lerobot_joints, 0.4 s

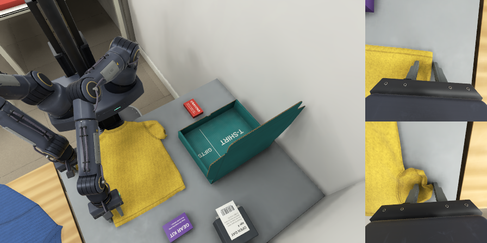R joints -1 33 -2 125 -42 29 38, 359 -203 15, -1 1 -100, 0 -100 -1, 38. L joints -48 88 -44 45 21 49 27, 628 -152 17, 35 -2 -94, -4 -100 0, 37. Torso joints 444. Base. Camera 887 -8 985, -43 27 -86, 53 85 0
{"right_j1.pos": -0.5, "right_j2.pos": 32.6, "right_j3.pos": -1.6, "right_j4.pos": 125.4, "right_j5.pos": -42.2, "right_j6.pos": 28.5, "right_j7.pos": 37.7, "right_grip.pos": 35, "left_j1.pos": -48.4, "left_j2.pos": 87.7, "left_j3.pos": -43.7, "left_j4.pos": 44.8, "left_j5.pos": 21.4, "left_j6.pos": 49.3, "left_j7.pos": 26.8, "left_grip.pos": 34, "t1.pos": 443.5, "forward.pos": 0.0, "left.pos": 0.0, "turn_left.pos": 0.0}

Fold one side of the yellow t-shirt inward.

{"right_j1.pos": -1.6, "right_j2.pos": 33.3, "right_j3.pos": -2.2, "right_j4.pos": 125.4, "right_j5.pos": -42.9, "right_j6.pos": 28.3, "right_j7.pos": 39.1, "right_grip.pos": 17, "left_j1.pos": -48.3, "left_j2.pos": 87.6, "left_j3.pos": -43.6, "left_j4.pos": 45.3, "left_j5.pos": 21.3, "left_j6.pos": 48.9, "left_j7.pos": 26.5, "left_grip.pos": 18, "t1.pos": 443.1, "forward.pos": 0.0, "left.pos": 0.0, "turn_left.pos": 0.0}
